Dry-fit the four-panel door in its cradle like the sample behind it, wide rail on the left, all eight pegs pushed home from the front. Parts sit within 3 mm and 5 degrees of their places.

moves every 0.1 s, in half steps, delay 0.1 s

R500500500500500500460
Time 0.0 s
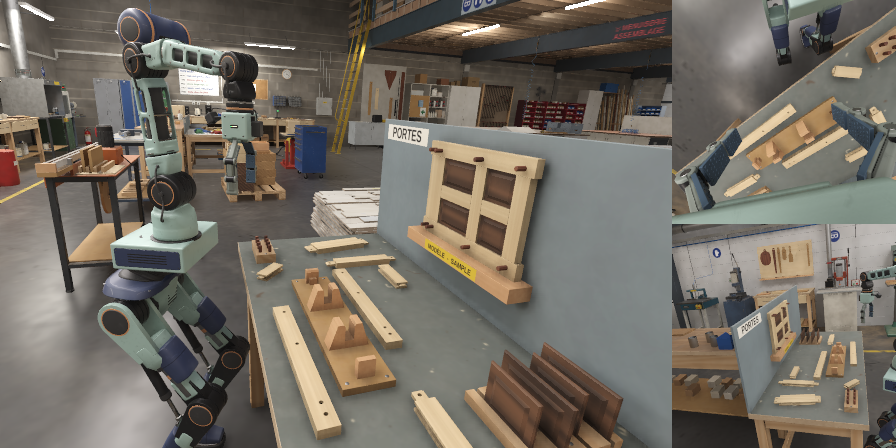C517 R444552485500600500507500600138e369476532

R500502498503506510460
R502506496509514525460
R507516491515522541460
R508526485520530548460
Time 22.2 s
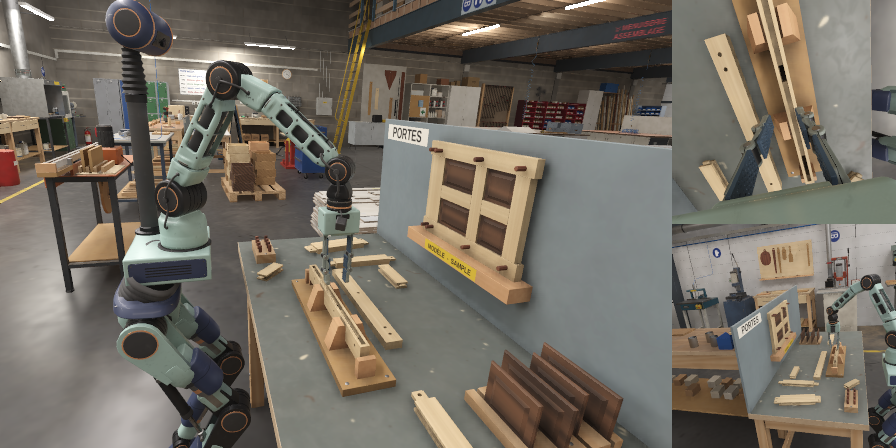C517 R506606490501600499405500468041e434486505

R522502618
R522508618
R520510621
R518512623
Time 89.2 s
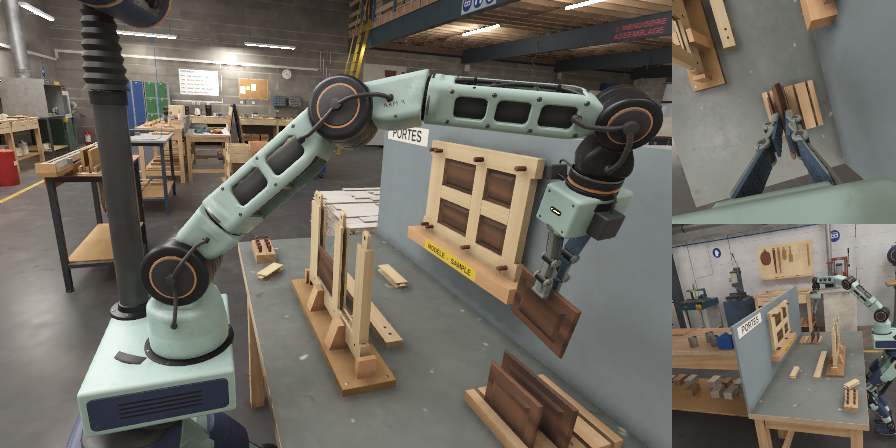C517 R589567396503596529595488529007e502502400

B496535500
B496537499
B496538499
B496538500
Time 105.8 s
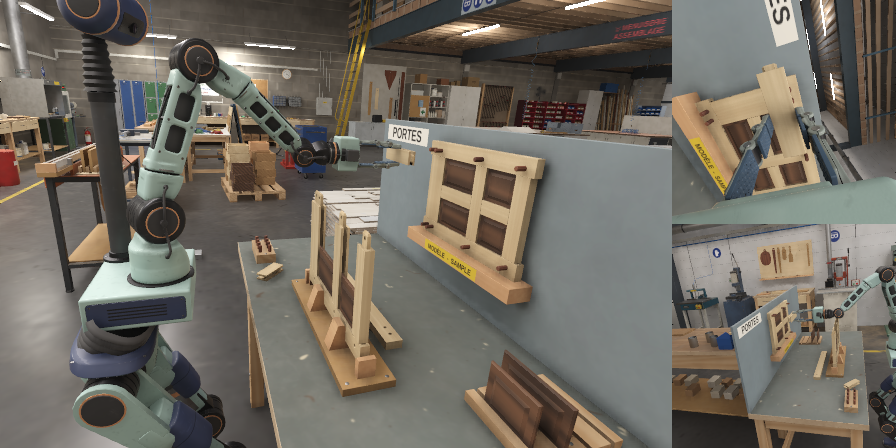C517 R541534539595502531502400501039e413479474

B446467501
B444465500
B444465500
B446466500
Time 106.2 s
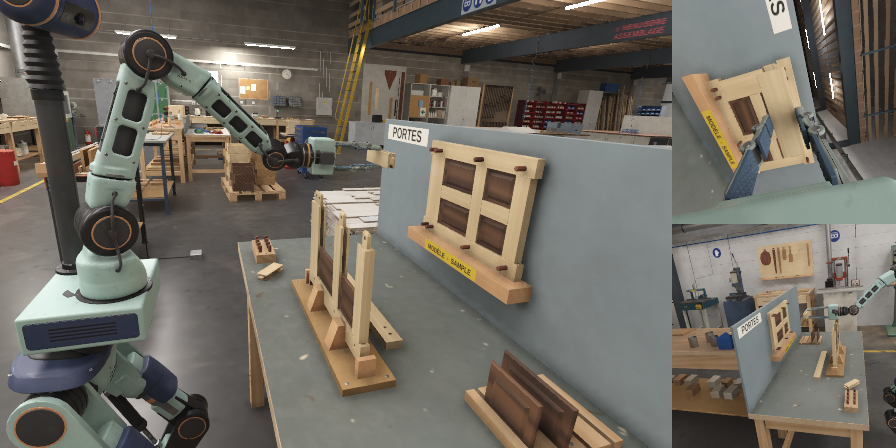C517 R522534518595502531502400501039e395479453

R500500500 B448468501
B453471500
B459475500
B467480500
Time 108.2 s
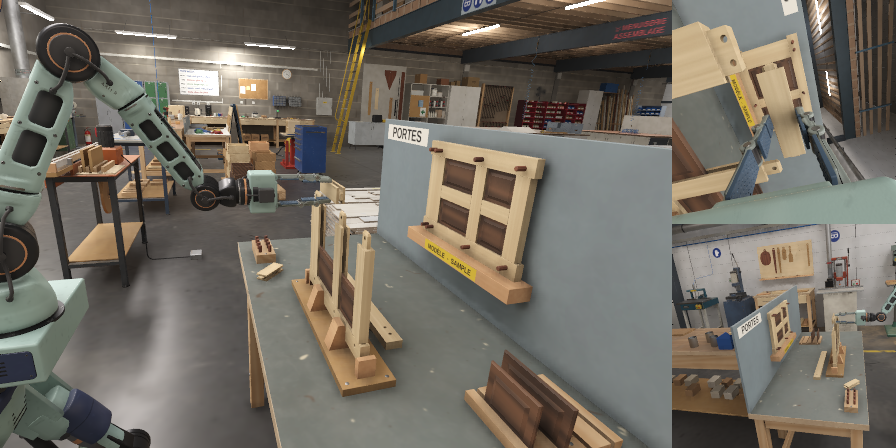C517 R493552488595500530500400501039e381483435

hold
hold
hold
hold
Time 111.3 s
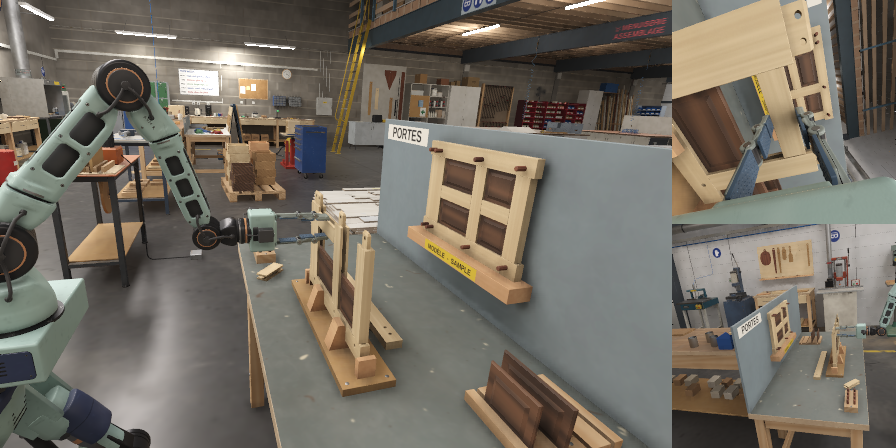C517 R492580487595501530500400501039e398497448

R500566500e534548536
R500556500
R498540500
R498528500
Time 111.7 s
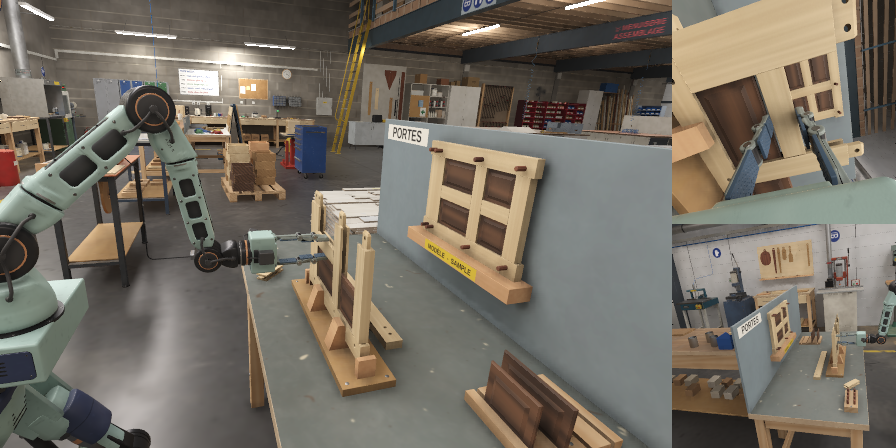C517 R492592487595500530500400501039e405507454

R500514500
hold
hold
R500502500500500502510
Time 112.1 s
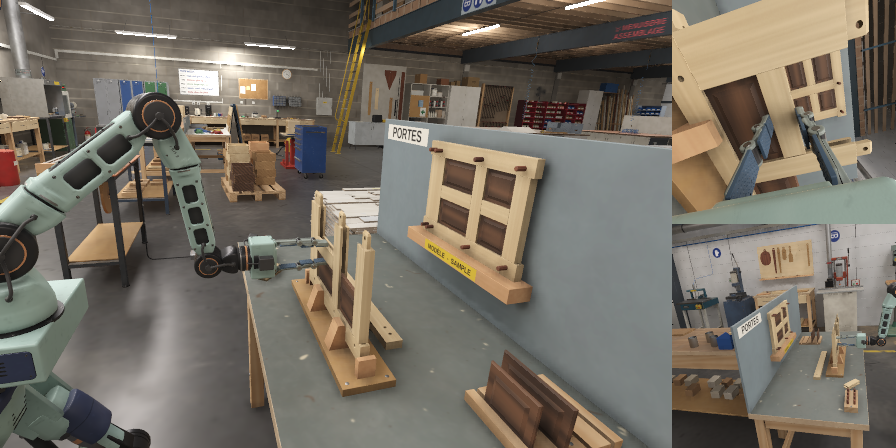C517 R492594487595500531500400501039e406508455

hold
hold
hold
R496498498
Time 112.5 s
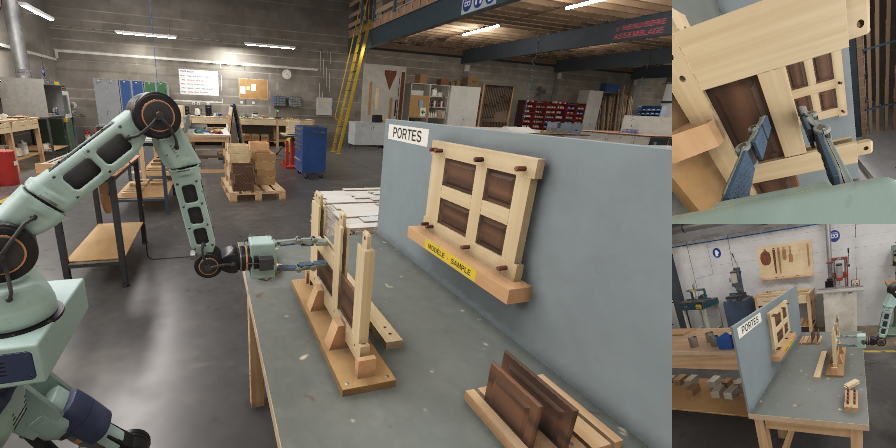C517 R492594487595501531501400501049e406508455

R477498493
R459500493498498500507
R455510509485488508500
R459520533468476518500
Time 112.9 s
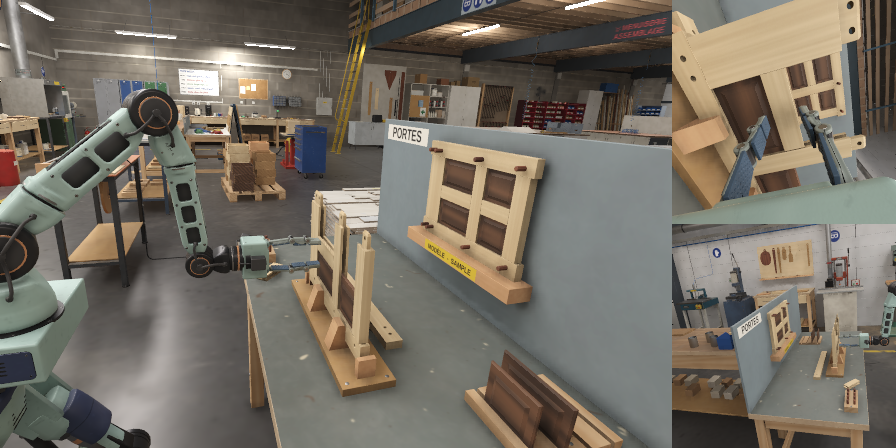C517 R485595487594505534503400505056e403505454

R460528557458468523500
R460534575454464523500
R461538585452464522500
R462538587450466520500
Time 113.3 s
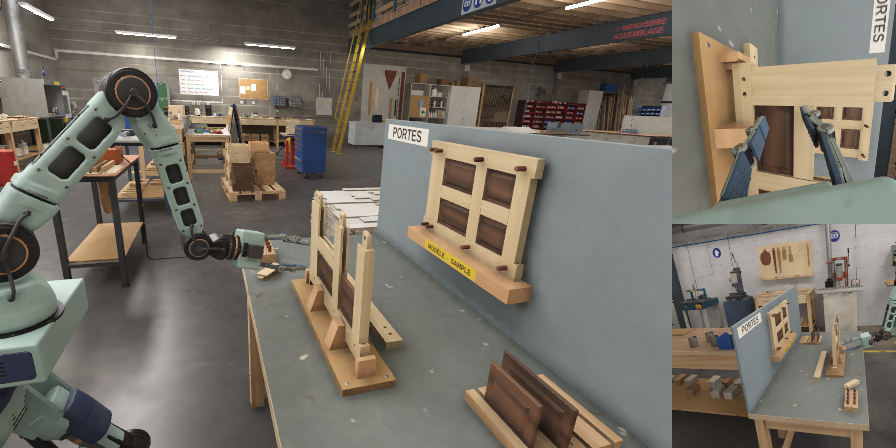C517 R476602502580533550512409540056e394496450

R462538589450464518500e461484512
R462538587449464516500
R461536585449464514500
R463534583449464512500
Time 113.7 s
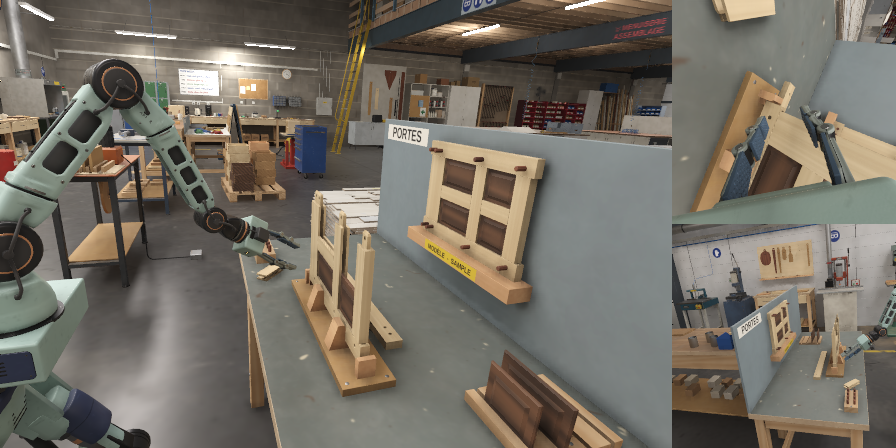C517 R468610521562560551505432574056e387494455

R464530577451462510500
R464528573453462507500
R467522566452460505500
R469518562454458503500
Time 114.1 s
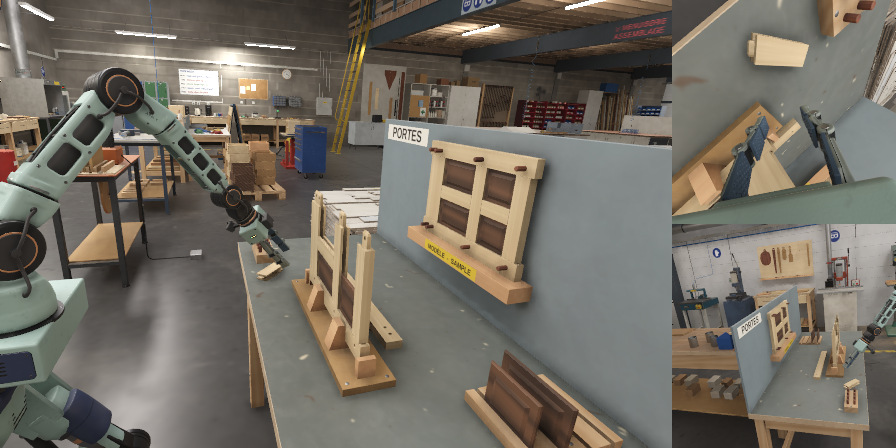C517 R460616538545580540483464592056e383499464

R472510554456456503500
R471506548458452505500
R474500539462450506500
R478496533465450508500
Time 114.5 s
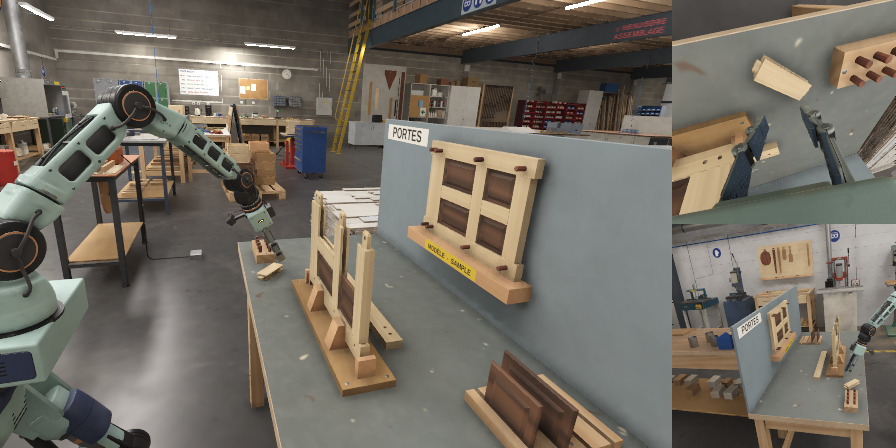C517 R454617548531591526450492586056e388507470

R480490522467450512500
R482488516469448514500
R487488506472448517500
R488492497472450521500
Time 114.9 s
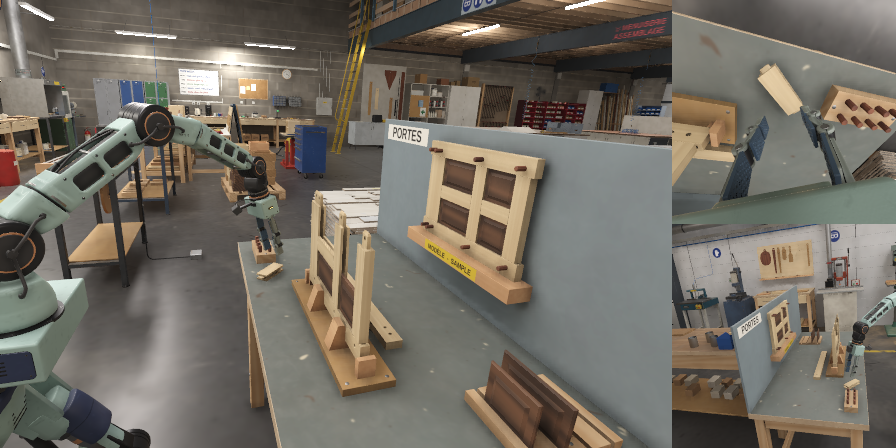C517 R450615552514598512421504561056e396517473

R493506495476458523500
R495518494482468520500
R498518496491484511500
hold
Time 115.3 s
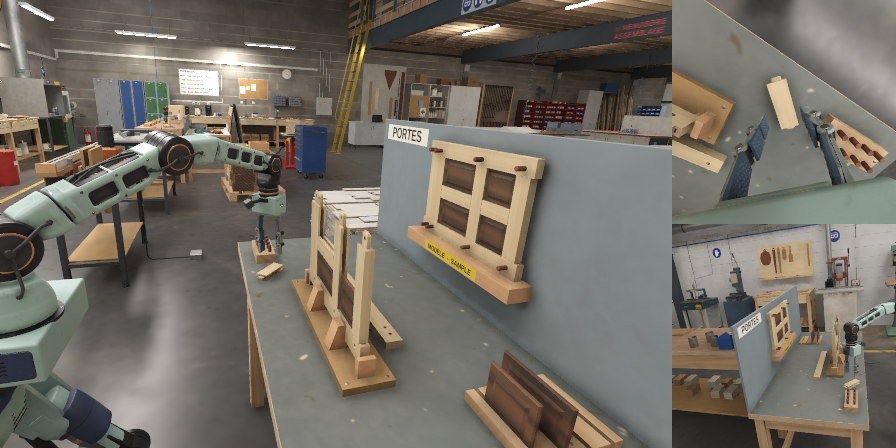C517 R449617551500600500409500540056e403531477

R500498500500500500500
hold
hold
R498522500
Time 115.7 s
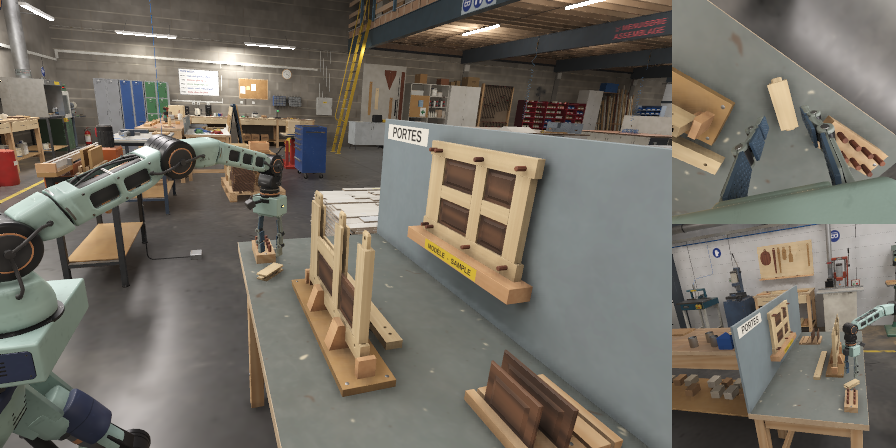C517 R449617551500600500408500540056e403532478

R498544500
R500554500
R502552500
R502544500
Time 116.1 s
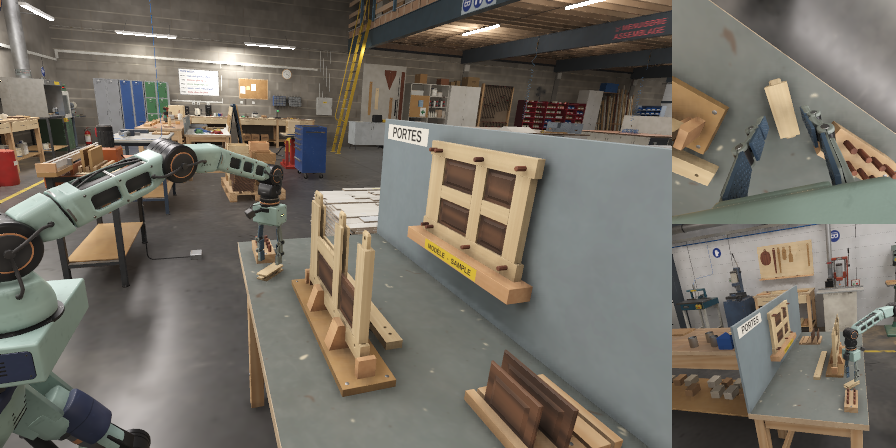C517 R449628551500600500409500540056e404536479

R500536500
R500520500
R500506500
hold
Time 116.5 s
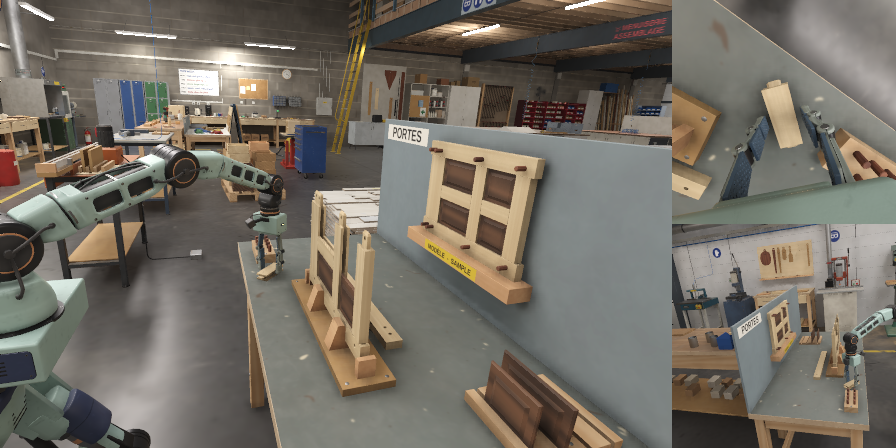C517 R449633551500600500409500540056e404538479

R500500500500500500460
R500500500500500500460
R500500500500500500460
R500498500500500500460
R500500500500500500490
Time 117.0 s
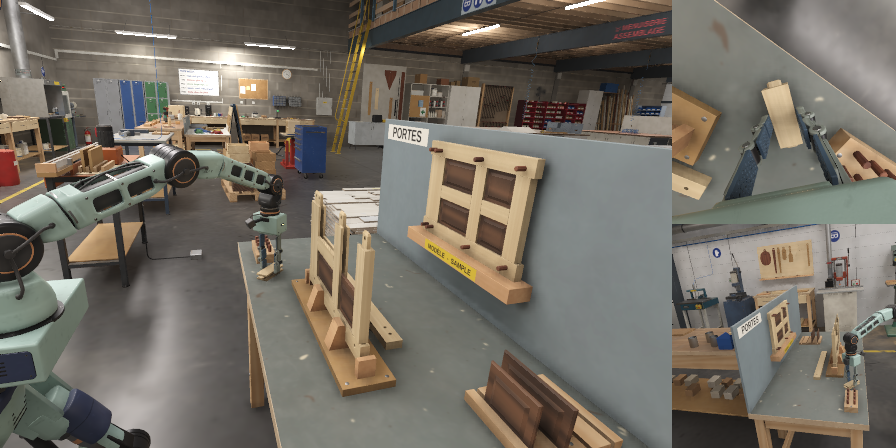C517 R449633551500600500409500540039e404537479

R500500500500500500490
R500496500500500500490
R500484500
R500470500
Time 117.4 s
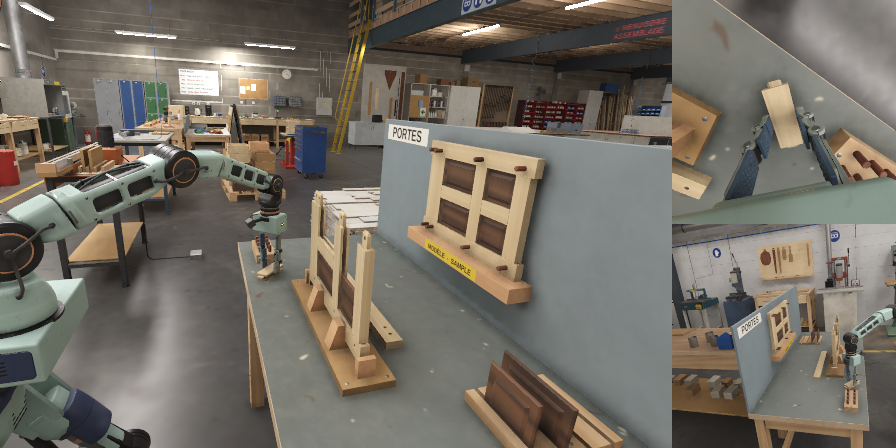C517 R449631551500600500409500540039e404537479

R500464500
R500468500
R500482500
hold
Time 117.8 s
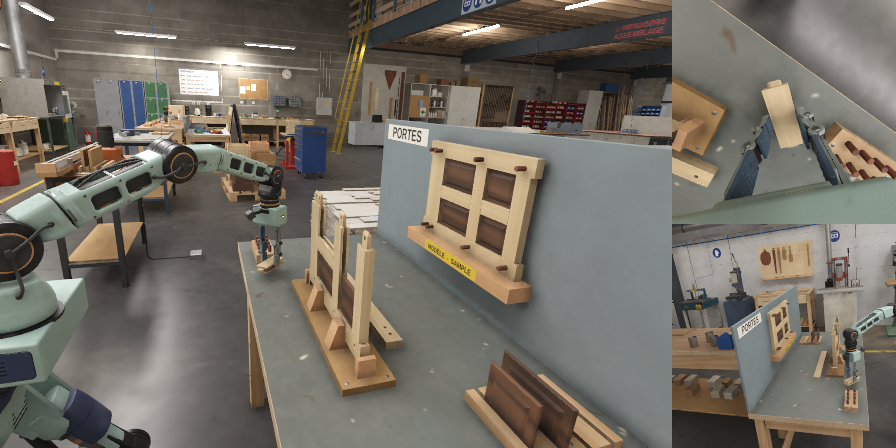C517 R449625551500600500409500540039e403534478

hold
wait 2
R515468506
R532434512502498498500
R552412514509490491500
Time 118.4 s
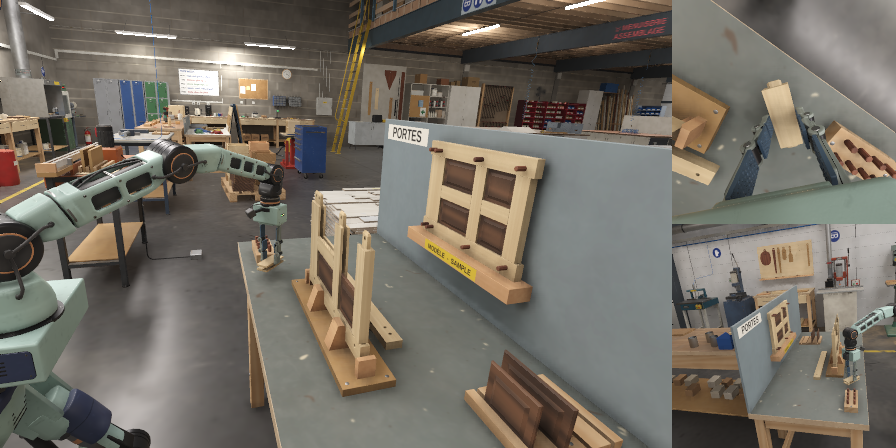C517 R451620552500600500408500540039e404537479

R566406515516482484500
R573398508522476477500
R576400499523474473500
R574396492523474469500
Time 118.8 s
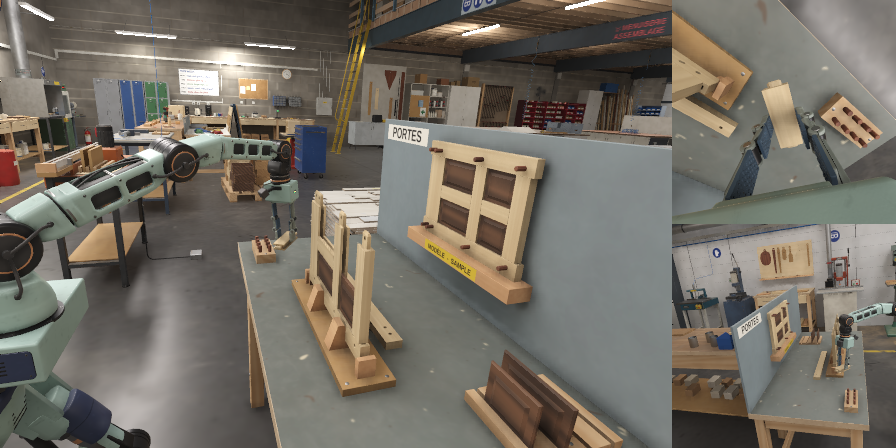C517 R466600555512598514404508527039e405526472

R573398484520474467500
R569398474518474466500
R565400466516476466500
R564400459514478464500
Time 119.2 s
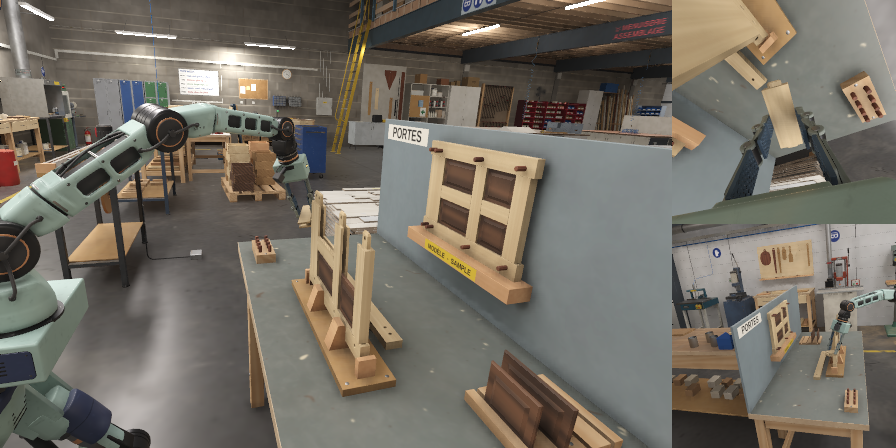C517 R481578551530590533405528511039e404508458

R561400451512480462500
R556404443510482463500
R555406435508486461500
R550412430506488461500
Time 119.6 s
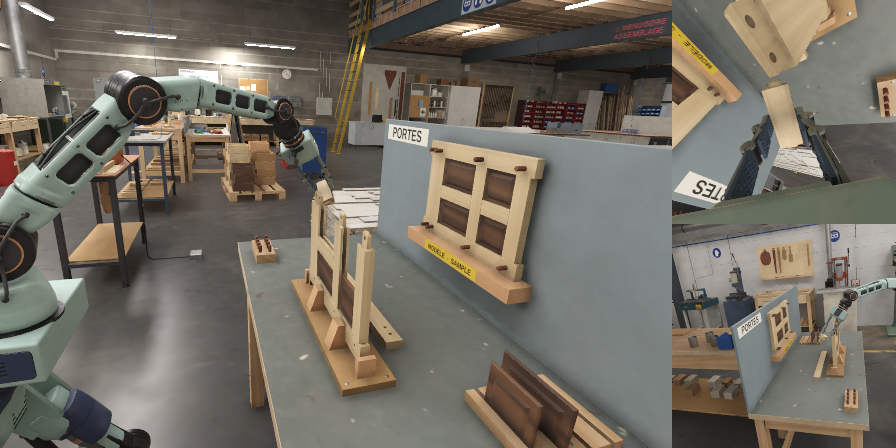C517 R495556540548575546415553501039e399495442

R545416422503490459500
R540420413501494460500
R535426405499496460500
R531436400497498460500
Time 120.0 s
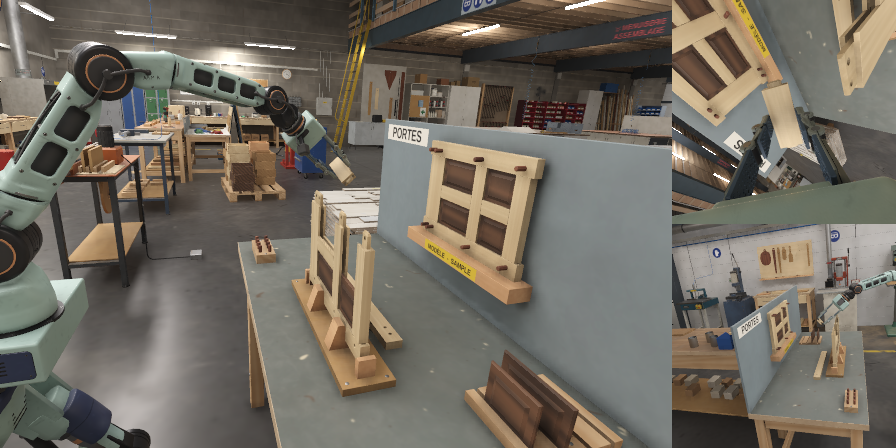C517 R505538522565556552435576498039e391486428

R526446392498502462500
R519456387498506462500
R513466382496510462500
R506482379496512464500
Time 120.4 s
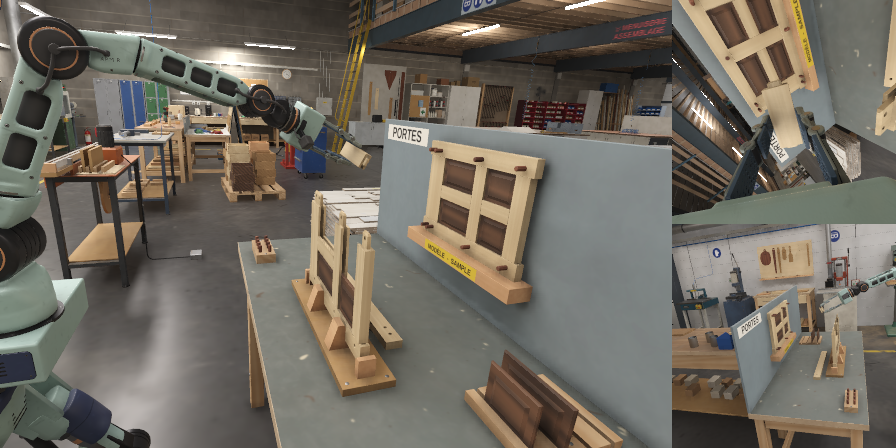C517 R510527498580535549461592498039e379480418

R502494377498514466500
R496512376498514468500
R490528378499516472500
R485546389499518474500
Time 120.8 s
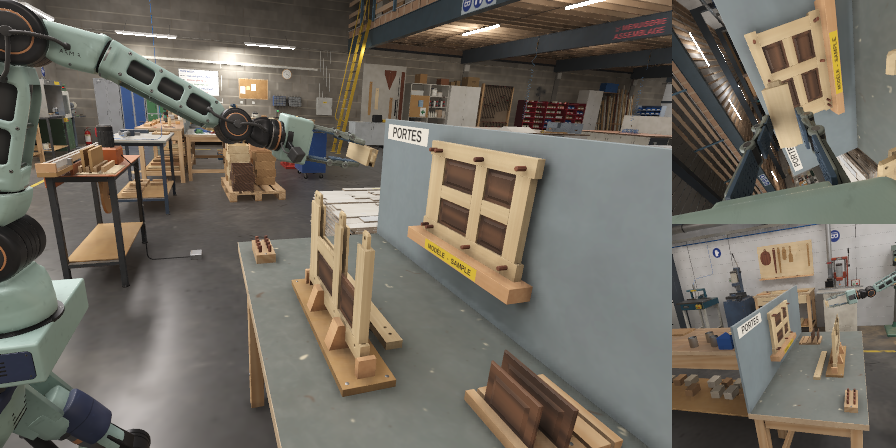C517 R510527471590514541485599499039e372477416

R482566397499518476500e527506489
R484584415500512484500
R486594433501506492500
R490586461
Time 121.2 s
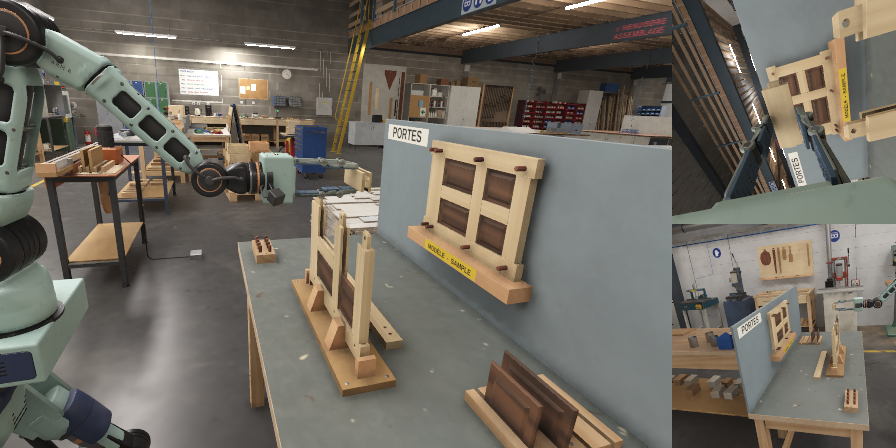C517 R506542450595500531500600500039e381480414

R496564482
R500534496
R500512500
hold
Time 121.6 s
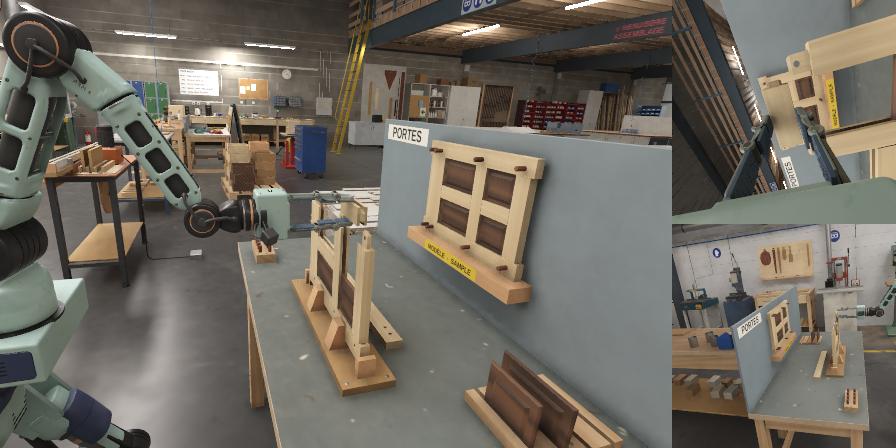C517 R505553446595499531501600500039e387482414

hold
R504514502494500499500
R506530501488500497500
R506534499490500497500
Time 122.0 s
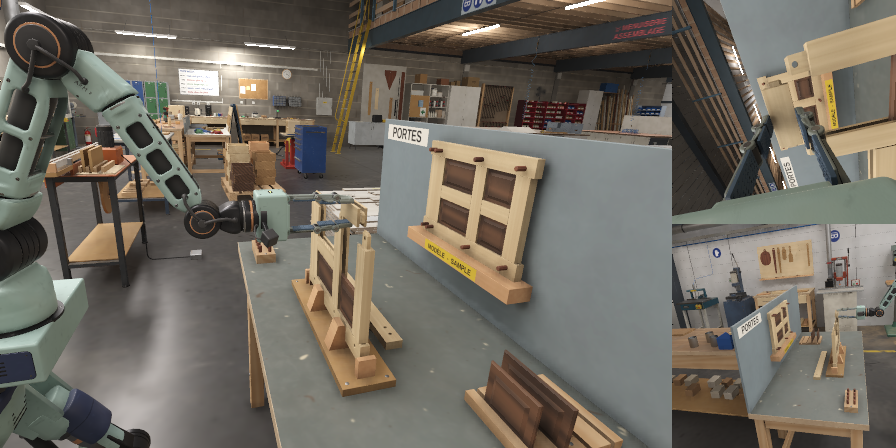C517 R505555446595500531501600497039e390483415

R502528500494500499500
R500524500496500498500
R500520500
R500512502
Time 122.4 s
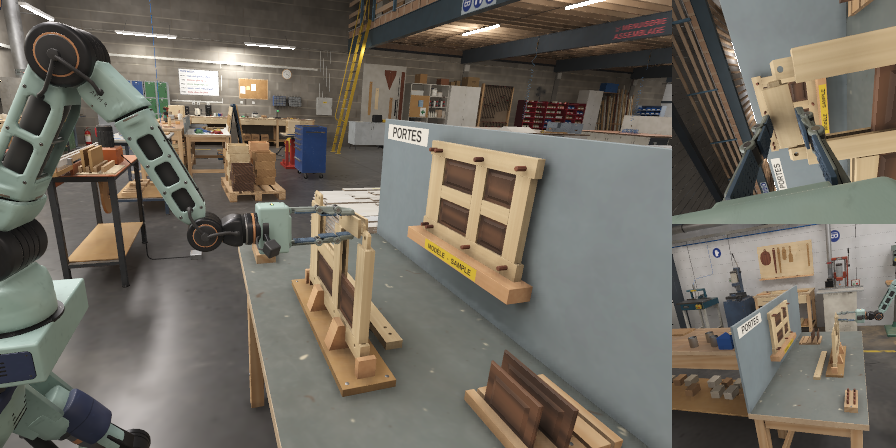C517 R506562446595500531503600492039e395486416

R498504504502500502500
R496506504504500504500
R498510502506500503500
R500514500508500501500
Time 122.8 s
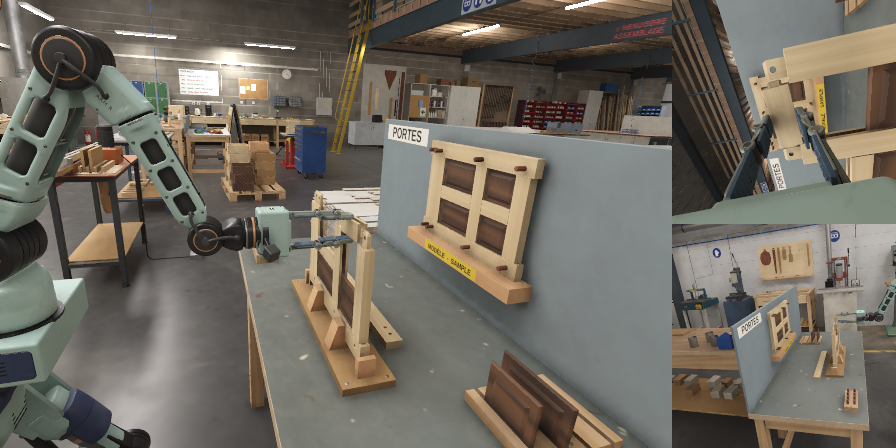C517 R506563447595501531501600494039e396486416

R502512500506500501500
R500508500
hold
hold
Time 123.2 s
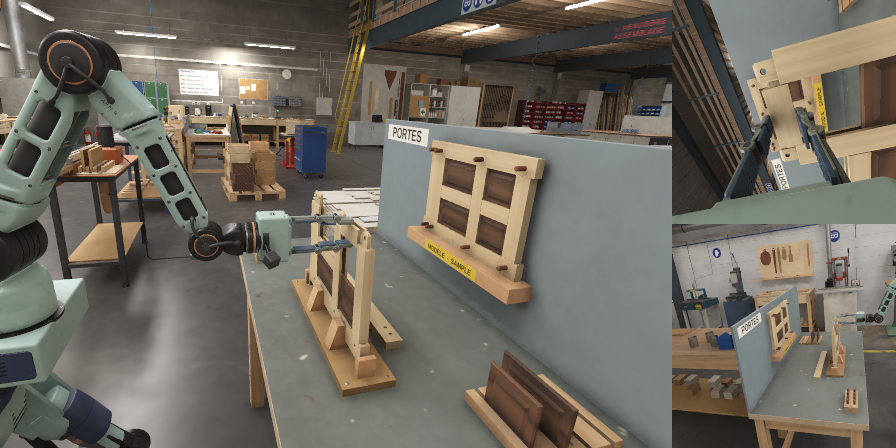C517 R506566447595501531500600498039e397487416

hold
R502514498502500500500
R502532498504500500500
R502554498
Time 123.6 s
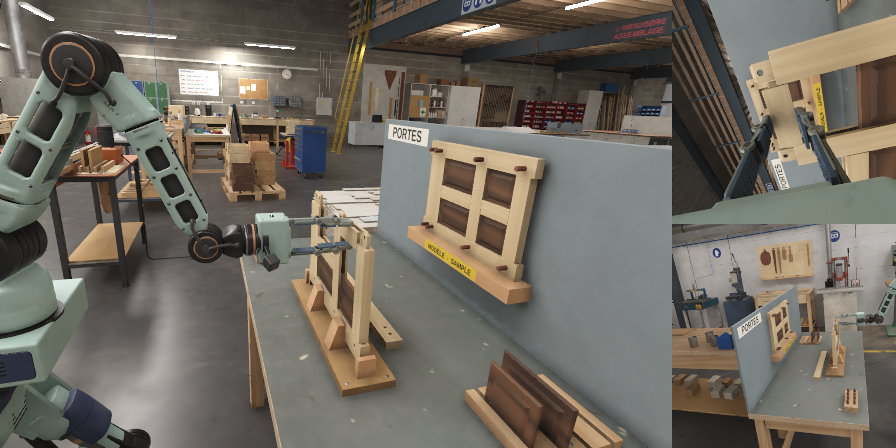C517 R506569447595500531500600499039e401489416

R500568500
R500574500
R500574500
R500566500
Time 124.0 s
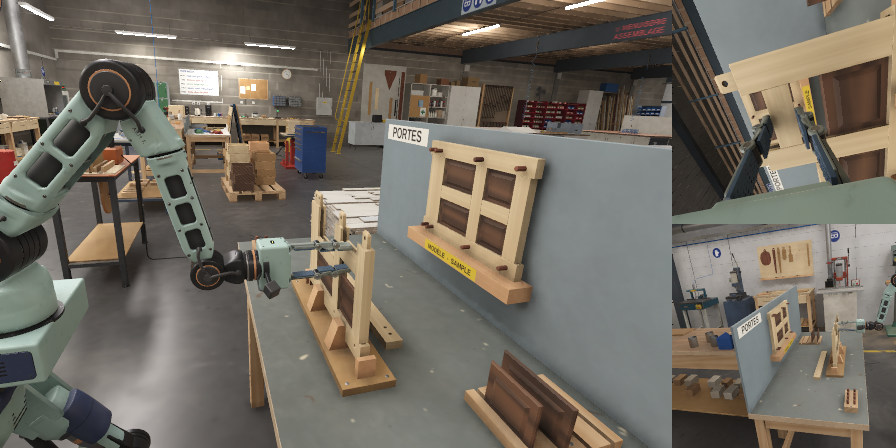C517 R506584447595500531500600499039e414500418

R500556500500500502500
R500542500
R500528500
R498514500
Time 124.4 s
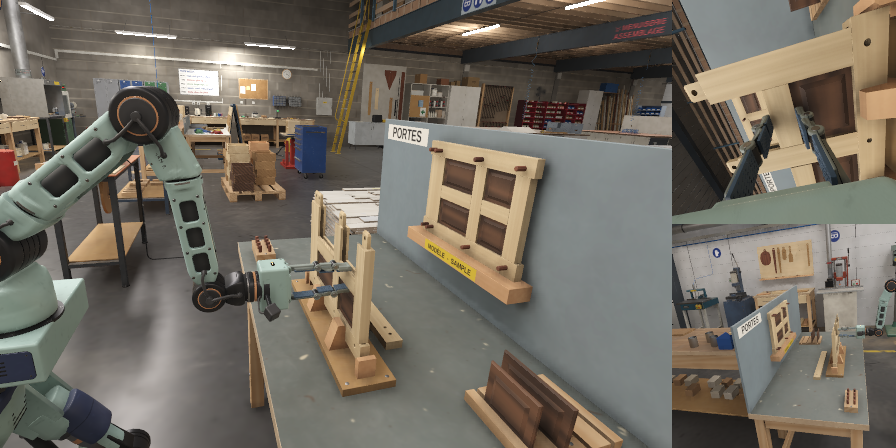C517 R506594447595500531500600499039e420507419

hold
hold
hold
R500504500500500500510
hold
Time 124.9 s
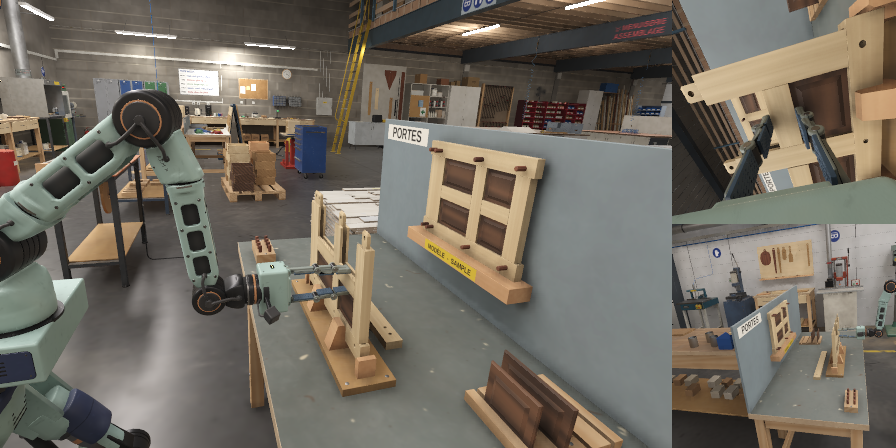C517 R505594447595500531500600499039e421508419

R500502500
hold
R490500497
R471500491e495494491
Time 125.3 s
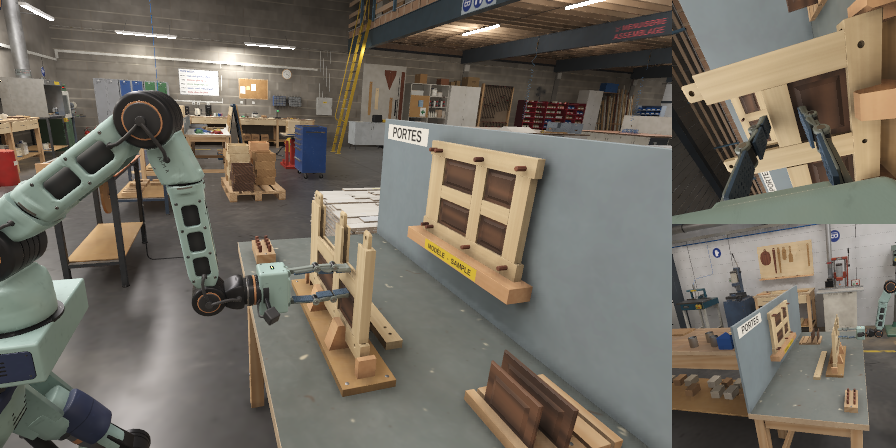C517 R505594447595500531500600499049e421507419

R463498478497504506476e480476486
R469496461492510517500
R483494440485514530500
R496490416480518540500
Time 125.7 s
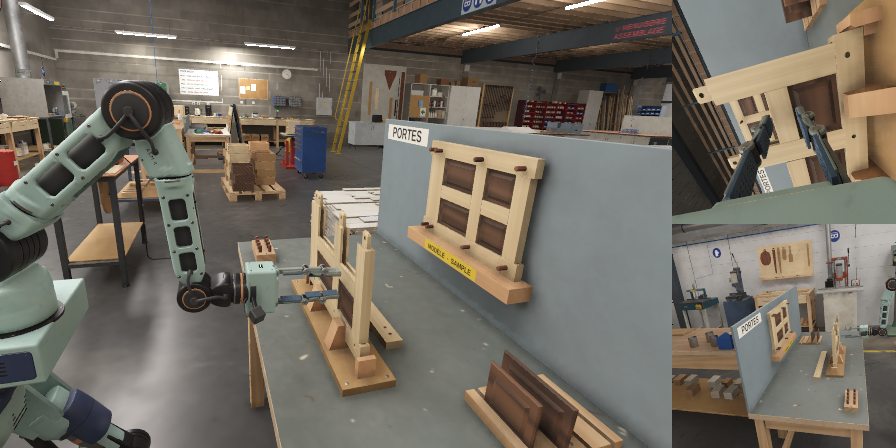C517 R499594440596510526491599495029e412498416

R509486400477520545500
R516482397475518549500
R521482401476516551500
R523482405474514551500
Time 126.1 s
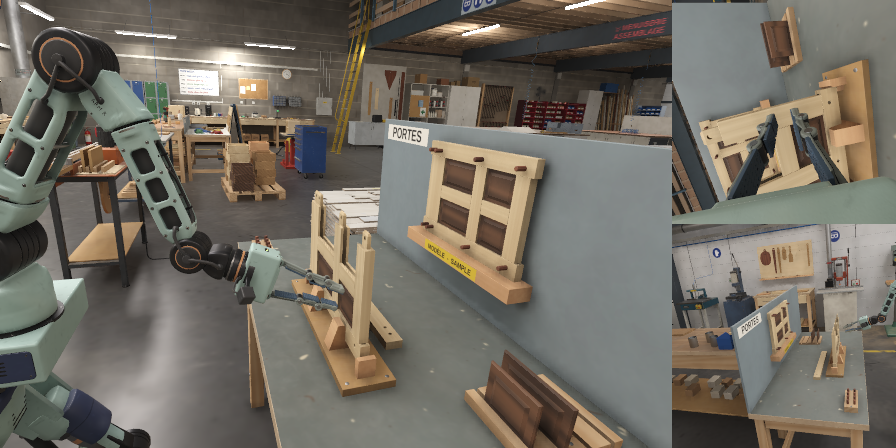C517 R502591419589544508458589481025e391484413

R524484415476510553500
R528486428478508553500
R527490441481506548500
R520498463486502538500
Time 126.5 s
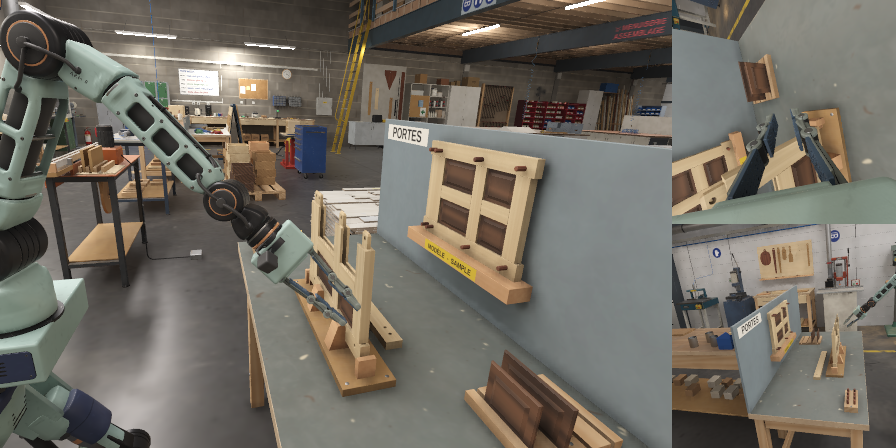C517 R509587402567574492427562471025e391484413

R513500476493500525500
R505502491497500510500
R500502498
hold
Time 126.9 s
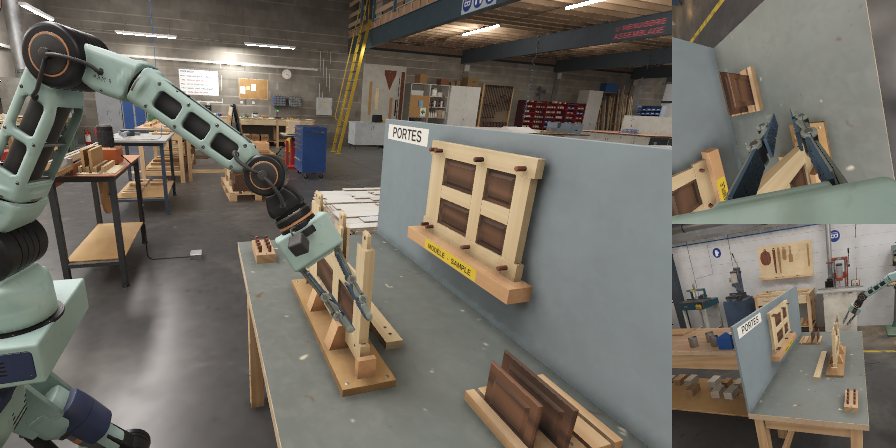C517 R511587398554583488419549468025e395486412

hold
B503499500
B510496500
B521492500
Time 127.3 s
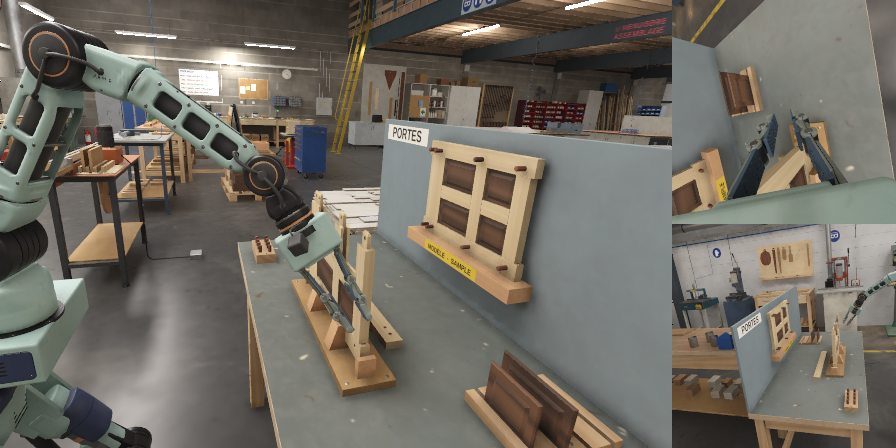C517 R512586398555583488419549468025e397486412

B532487500
B541482501
B548479501
B555477501
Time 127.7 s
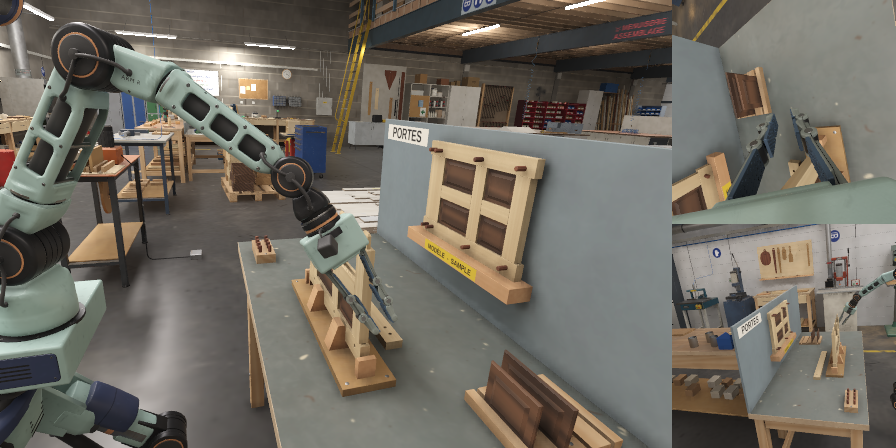C517 R528586397555583488419549468025e415486411

B558476501
B560474501
B560474501
B558475500
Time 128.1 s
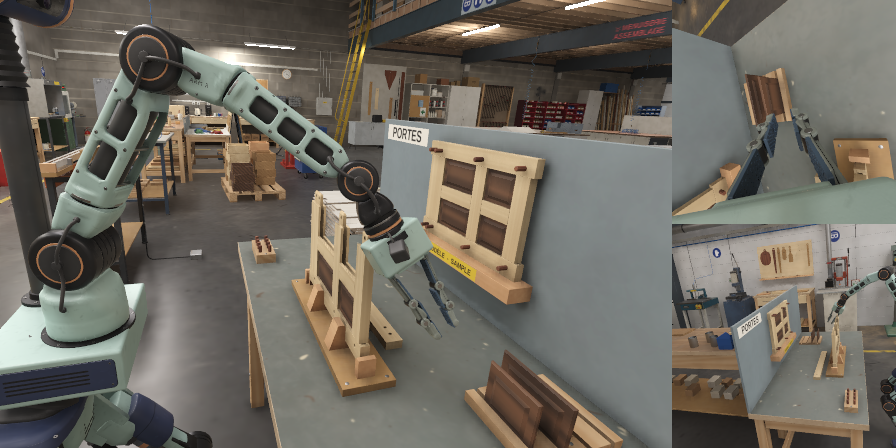C517 R555587394555583488419549468025e443486408

B553478500
B545481501
B537484501
B528488500
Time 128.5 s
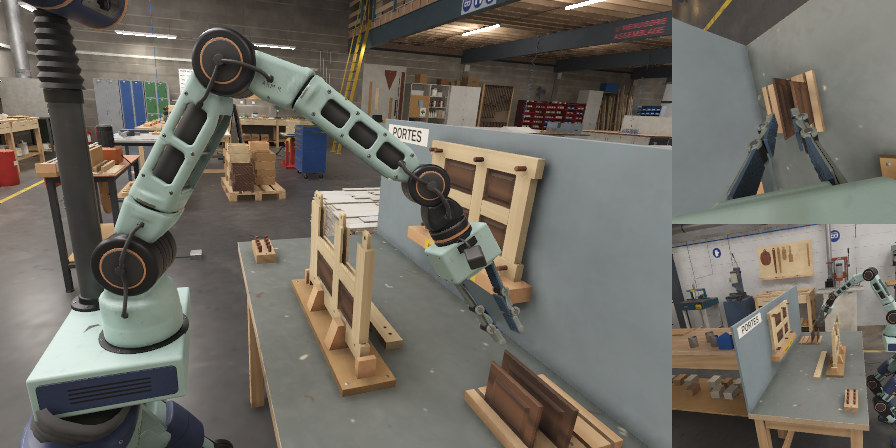C517 R580587393555583489419549468025e465486406

B519492500
B508497500
hold
hold
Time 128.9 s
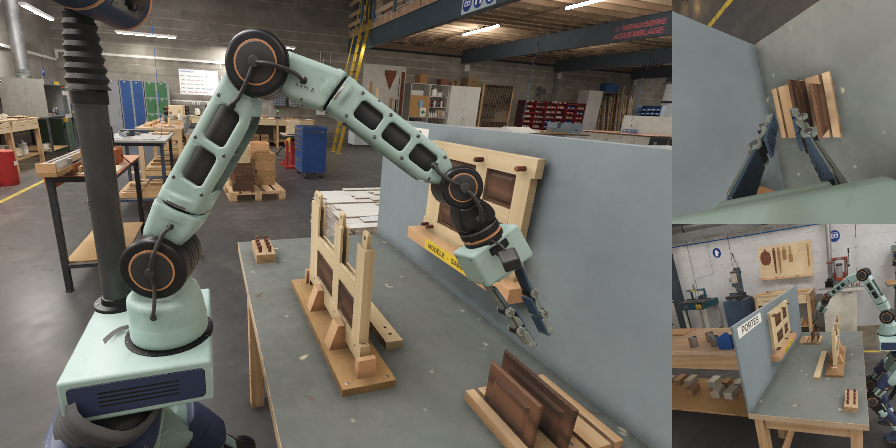C517 R587587392555583489419549468025e471486406

hold
hold
hold
R511502495498500514500
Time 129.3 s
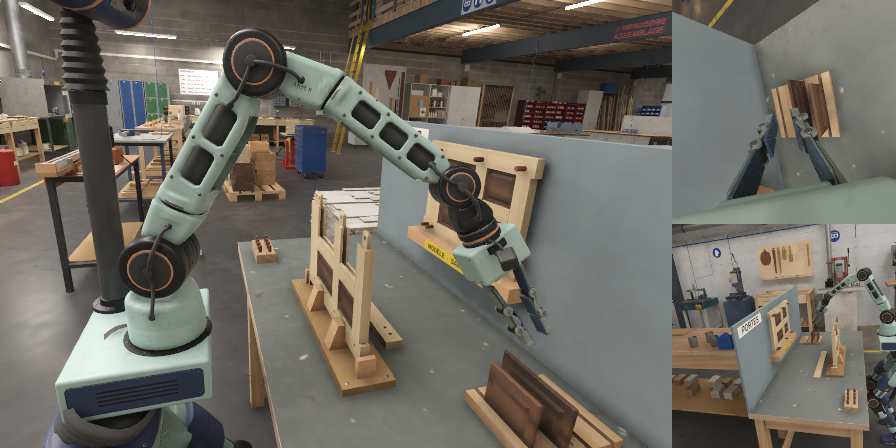C517 R586587392555583488419549468025e470486406

R523506489495500529500
R532520494497498541500
R535530504501498548500
R534544514505500548500
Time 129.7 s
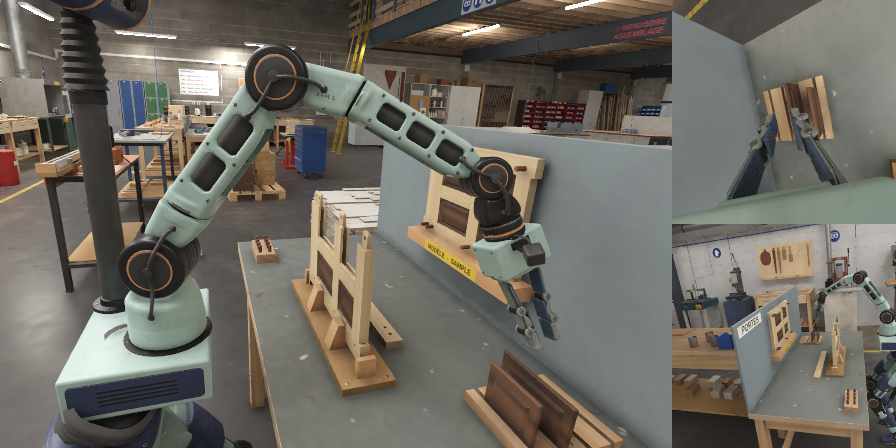C517 R592589391534593487410528466025e488498405

R529554521509502541500
R518552520510502533500
R510544513509502523500
R505526506505502511500
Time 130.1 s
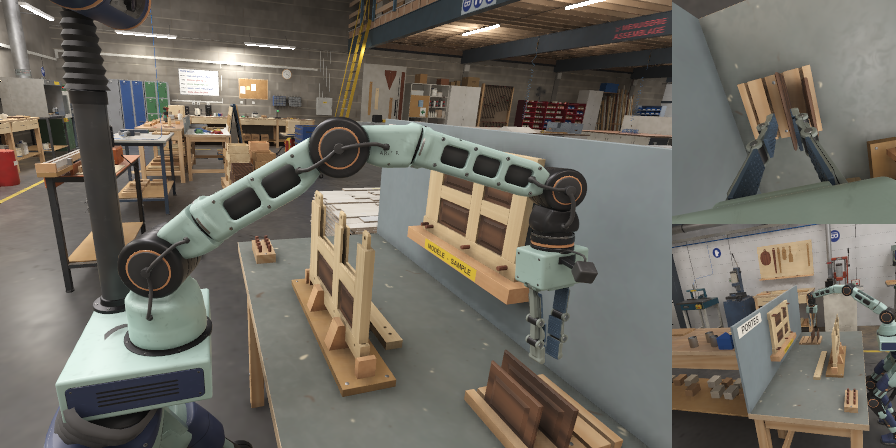C517 R597600395505600492405502468025e507522403

R502508502
hold
hold
hold
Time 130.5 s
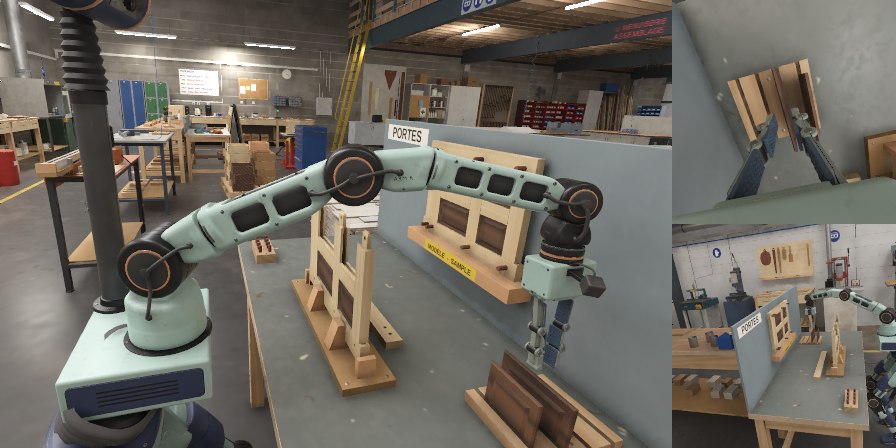C517 R597603395502600493405500469025e508525403

hold
hold
R498500500
hold
hold
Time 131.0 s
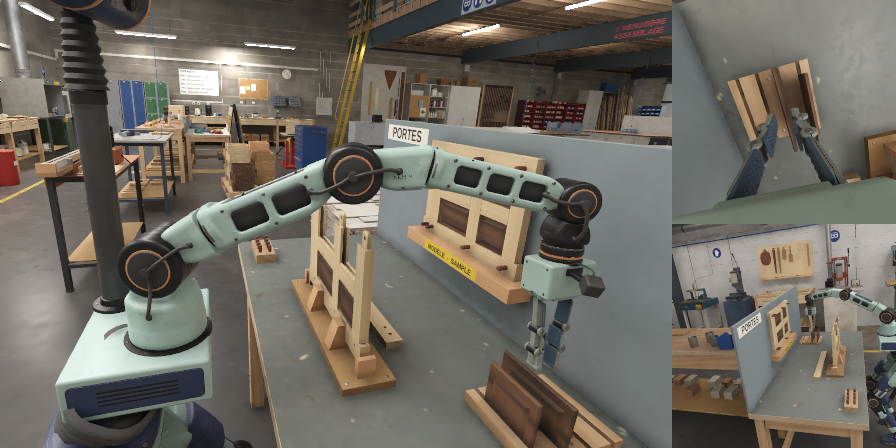C517 R597603395502600493405500469025e507524403

hold
R500524496
R499546492
R499552492
